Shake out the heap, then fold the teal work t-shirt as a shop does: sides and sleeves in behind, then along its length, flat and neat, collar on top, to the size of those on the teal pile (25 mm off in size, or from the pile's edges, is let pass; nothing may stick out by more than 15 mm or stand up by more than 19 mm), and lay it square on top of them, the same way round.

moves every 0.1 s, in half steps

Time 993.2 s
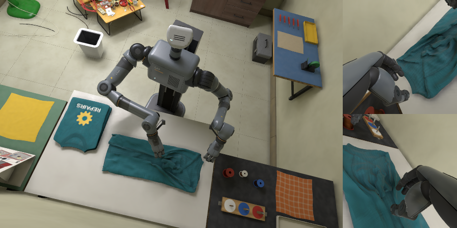C567 R521799310504599490540489409034t517521623i526573624m506572624r485573621e438763393 L600799306495599491543511590034t517478624i526428625m506427625r485428621e638789409

R465500507500508500500 L494500497500502500500 B500500516
R465500507500508500500 L492500498 B500500514
R469500506501506502500 L491500496500502500500 B500500512
R475500505500506500500 L491498496 B500500510
R479500503 L491498496500502500500 B500500507
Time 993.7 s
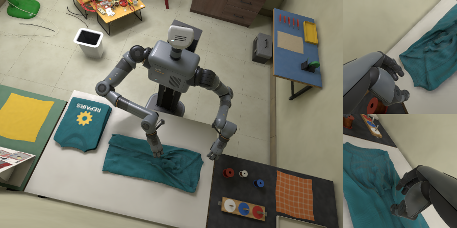C567 R519799310504599490539489408034t517521623i526573624m506572624r485573621e435764392 L606799308496599490538511592034t517478624i526428625m506427625r485428621e639789413

R483500503500504500500 L488500495500504500500
R485500502 L487500494
R488500503 L487500494500502500500
R492500502500502500500 L491500496
hold
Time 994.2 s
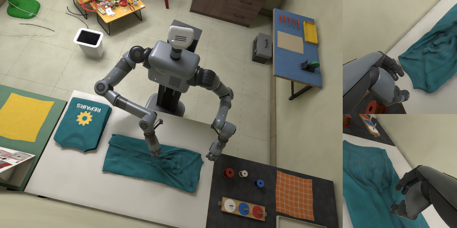C567 R516799311504599490537489408034t517521623i526573624m506572624r485573621e433764394 L603799307496599491540510591034t517478624i526428625m506427625r485428621e640789411

hold
hold
hold
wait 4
R497500502 L486504492502502499500t500503500i500497500m500498500r500497500
R495500503 L470510485503504498500
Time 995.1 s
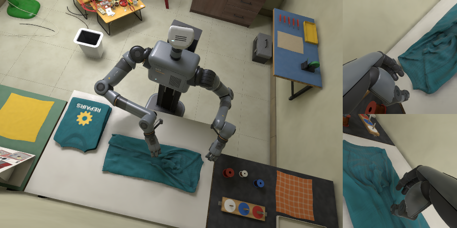C567 R516799311504599490537489408034t517521623i526573624m506572624r485573621e433764394 L603799307495599491540510591034t517478624i526428625m506427625r485428621e640790410

R493500504500502500500 L454514476503504498500i500498500
R490500506 L444516470505506497500
R490500506 L441518469505508497500
R490500506 L441518469505508497500
R490500506500502500500 L440516468505506497500
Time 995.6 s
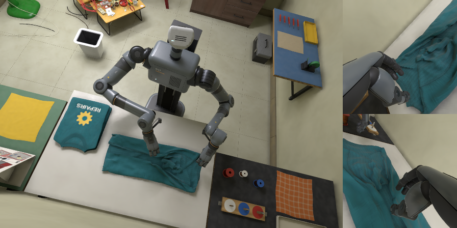C567 R513799312504599490536489407034t517521623i526573624m506572624r485573621e431764396 L589803300498600496546505589039t517481624i526425625m506426625r485425621e639789395

R490500506 L440516468505506497500
R490500506502502499500 L441518469505506497500
R490498506 L441518469505508497500
R491498505500502500500 L443518468503508498500
R491500505 L442518467503506498500
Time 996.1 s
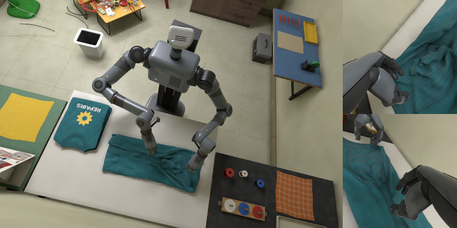C567 R510799314504599490534489407034t517521623i526573624m506572624r485573621e430764398 L573808291501600501552498586039t517481624i526425625m506425625r485425621e632789379

R490500506 L440518468505506497500
R490500506500502500500 L442516471505506497500
R491500505 L455512478503506498500
R495500503 L468508484
L484504493
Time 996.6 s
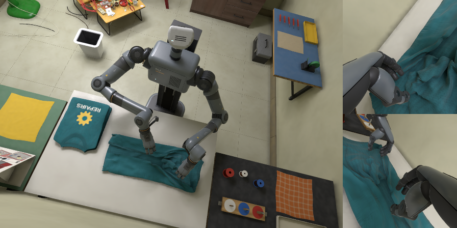C567 R508799315504599490533489406034t517521623i526573624m506572624r485573621e428764400 L557813283504600506557493582039t517481624i526425625m506425625r485425621e623789367

hold
hold
L500500500
hold
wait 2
L497502499
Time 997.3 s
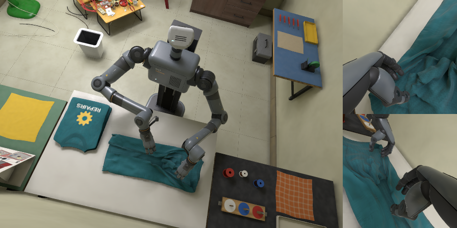C567 R508799315504599490533489406034t517521623i526573624m506572624r485573621e428764400 L557813283504600505556493582039t517481624i526425625m506425625r485425621e623789367

L496506498
L494510497
L494510497
L496510498
L497510499
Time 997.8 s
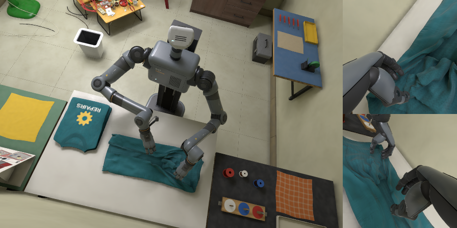C567 R508799315504599490533489406034t517521623i526573624m506572624r485573621e428764400 L556815282504600505556493582039t517481624i526425625m506425625r485425621e622790366

L497510499
L496510498
L496510498500502500500
L496510498
L497510499
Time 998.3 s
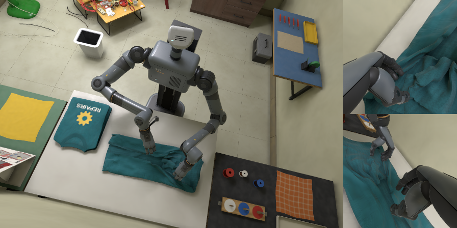C567 R508799315504599490533489406034t517521623i526573624m506572624r485573621e428764400 L555818282504600506557493582039t517481624i526425625m506425625r485425621e621790366

L500510500
L501512502
L500512500
L500510500
L500510500
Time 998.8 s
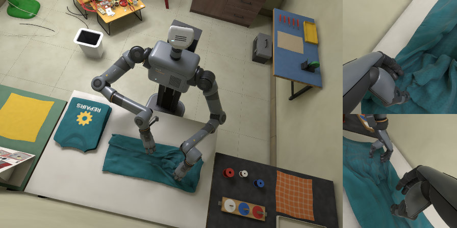C567 R508799315504599490533489406034t517521623i526573624m506572624r485573621e428764400 L555821282504600506557493582039t517481624i526425625m506425625r485425621e621791367

L500512500
L500512500
L500510500
L500508500
hold
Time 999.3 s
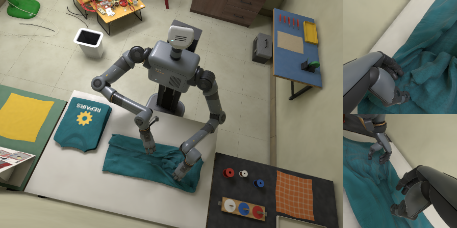C567 R508799315504599490533489406034t517521623i526573624m506572624r485573621e428764400 L555824282504600506557493582039t517481624i526425625m506425625r485425621e621792368

hold
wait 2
Lt500495500i500505500m500505500r500505500
L501500502502498499500
Lt500495500i500505500m500506500r500505500
Lt500496500i500505500m500506500r500504500
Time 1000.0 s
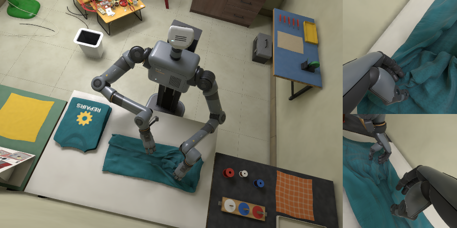C567 R508799315504599490533489406034t517521623i526573624m506572624r485573621e428764400 L555824282504600506556492582028t517476624i526431625m506432625r485430621e621792368

L499500503t500496500i500505500m500506500r500504500
Lt500496500i499505500m500506500r500504500
L501500502t500496500i499505500m500506500r500504500
L501500502t500496500i499506500m500506500r500504500
L502500503t500496500i499506500m500506500r500504500
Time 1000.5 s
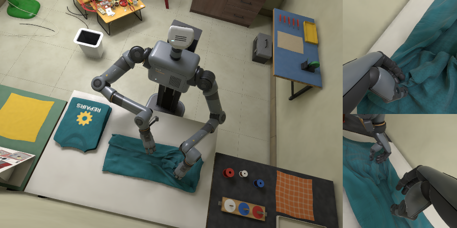C567 R508799315504599490533489406034t517521623i526573624m506572624r485573621e428764400 L555824282504600506556492582014t517470624i525439625m506441625r486437621e621792368

Lt500495500i499506500m500506500r500504500
L503500501t500495500i499506500m500506500r500504500
L503500501t500495500i499506500m500506500r500504500
L501500502t500495500i499507500m500506500r500505500
L501500502t500495500i499507499m500505499r500505500
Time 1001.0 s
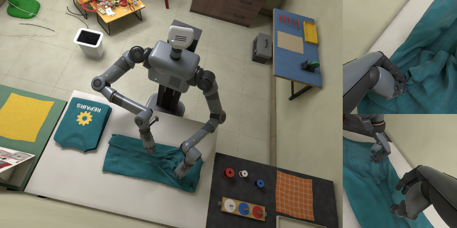C567 R508799315504599490533489406034t517521623i526573624m506572624r485573621e428764400 L555824283504600506556492582000t517464624i524448626m506450626r487443621e621792368

L501500502t500494500r500505500
Lt500493499r500505500
Lt501489497i499507498m500504498r501507500
Lt503473489i499517493m500509495
Lt506460479i498525488m500513493
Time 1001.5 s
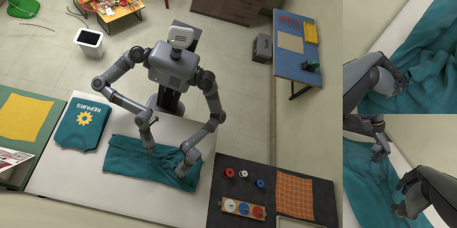C567 R508799315504599490533489406034t517521623i526573624m506572624r485573621e428764400 L555824283504600506556492582000t516463625i524450625m506451625r487452621e621792369

Lt507456475i498527486m500514492
hold
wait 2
L500492500
L500482500
L499472503
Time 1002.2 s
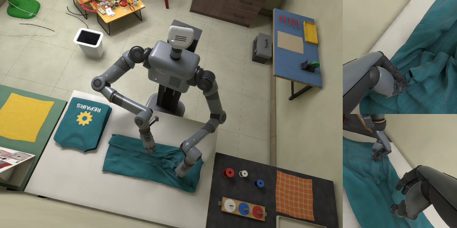C567 R508799315504599490533489406034t517521623i526573624m506572624r485573621e428764400 L555822283504600506556492582000t515462624i524450625m506451625r487453621e621791368

L500466504
L501464506
L502464508502502499500
L503466510502504499500
L504468514502504499500
